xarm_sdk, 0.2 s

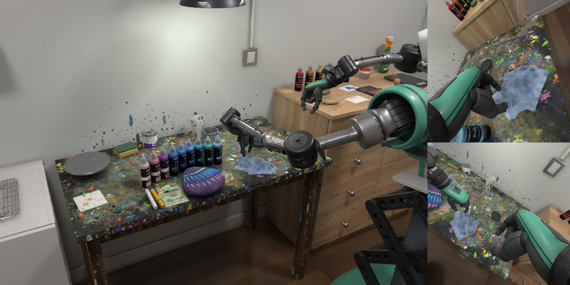R 441 217 267, -5 26 -97, 98 18 0, 14, tips 16 24 124, 16 62 124, 6 44 74, -10 40 65, -21 39 59. L 542 430 77, 1 -4 -100, -46 89 -4, 16, tips 15 -25 124, 15 -69 126, 6 -44 74, -10 -40 66, -21 -39 59. Camera -598 1181 812, 79 -41 -45, -46 -89 0
right.set_servo_cartesian([440.9, 217.2, 266.6, -180.0, -15.2, 100.3])
right.set_gripper_position(128)
right.move_thumb(15.6, 23.6, 124.2)
right.move_index(15.8, 62.5, 124.2)
right.move_middle(6.3, 43.6, 73.6)
right.move_ring(-9.6, 40.3, 65.4)
right.move_little(-21.4, 39.4, 59.0)
left.set_servo_cartesian([541.8, 430.3, 77.3, -177.9, -0.5, -152.6])
left.set_gripper_position(146)
left.move_thumb(15.2, -24.8, 124.3)
left.move_index(14.9, -68.9, 125.8)
left.move_middle(6.3, -43.5, 74.1)
left.move_ring(-9.8, -39.9, 65.7)
left.move_little(-21.1, -39.4, 59.2)

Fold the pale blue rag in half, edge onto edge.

right.set_servo_cartesian([444.2, 245.9, 224.4, -180.7, -18.4, 102.6])
right.set_gripper_position(145)
right.move_thumb(15.4, 24.6, 124.6)
right.move_index(15.3, 69.0, 125.5)
right.move_middle(6.3, 43.5, 75.1)
right.move_ring(-9.6, 40.3, 66.4)
right.move_little(-20.5, 39.4, 59.5)
left.set_servo_cartesian([544.3, 437.0, 76.8, -177.9, -0.5, -153.6])
left.move_thumb(15.1, -24.7, 124.3)
left.move_index(14.7, -68.6, 125.8)
left.move_middle(6.3, -43.6, 74.2)
left.move_ring(-9.9, -39.8, 65.6)
left.move_little(-20.9, -39.5, 59.3)
